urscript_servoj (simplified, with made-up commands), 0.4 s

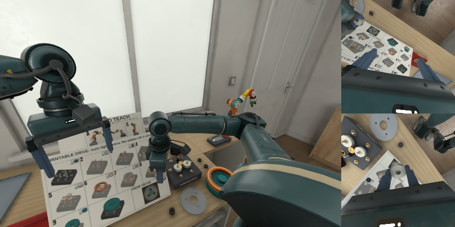R joints 77 66 -73 126 88 -97 16, 362 -257 188, 0 0 -100, -68 73 0, 38. L joints 110 2 -82 78 -71 102 -100, 412 -65 356, 0 0 -100, 0 100 0, 110. Torso joints 390. Base. Camera 97 -62 573, 68 -62 -40, -67 -74 0
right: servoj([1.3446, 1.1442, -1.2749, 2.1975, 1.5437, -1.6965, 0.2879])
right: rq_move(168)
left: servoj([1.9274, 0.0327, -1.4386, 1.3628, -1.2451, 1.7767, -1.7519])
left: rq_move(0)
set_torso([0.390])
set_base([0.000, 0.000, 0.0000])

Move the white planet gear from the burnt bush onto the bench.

right: servoj([1.1557, 1.0173, -1.4241, 2.2478, 1.2756, -1.5436, 0.1130])
right: rq_move(186)
left: servoj([1.9304, 0.0318, -1.4364, 1.3595, -1.2432, 1.7794, -1.7533])
set_torso([0.389])
